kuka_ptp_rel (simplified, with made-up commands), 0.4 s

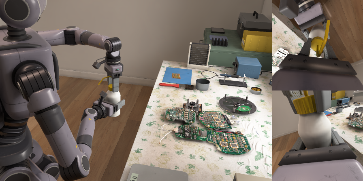R joints 9 28 -54 114 -46 -31 -110, 448 -37 102, 87 48 -9, 48 -88 -1, 74. L joints 91 -1 -87 76 -90 94 -107, 430 -50 186, 0 1 -100, 8 100 0, 43. Torso joints 353. Camera -96 -1042 743, 49 74 -46, 84 -54 3

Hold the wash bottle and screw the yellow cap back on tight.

R: PTP_REL {A1 -0.03, A2 -0.05, A3 0.05, A4 -0.02, A5 0.07, A6 0.03, A7 -0.11}
R: GRIP(68.2)
L: PTP_REL {A1 0.00, A2 -0.04, A3 -0.08, A4 -0.06, A5 0.03, A6 -0.08, A7 -26.18}
L: GRIP(36.5)
